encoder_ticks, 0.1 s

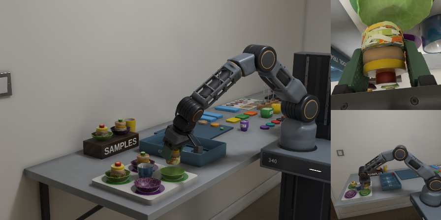R joints 21 42 82 -31 51 87, 562 -269 97, 0 -43 -91, 100 0 0, 50. Torso joints 511. Base. Camera 1761 632 609, -77 -59 -23, -61 79 1
2283,2526,2978,1698,2631,3043,50,511,0,0,2048

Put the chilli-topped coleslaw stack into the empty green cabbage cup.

2263,2568,2944,1696,2630,3067,49,511,0,0,2048
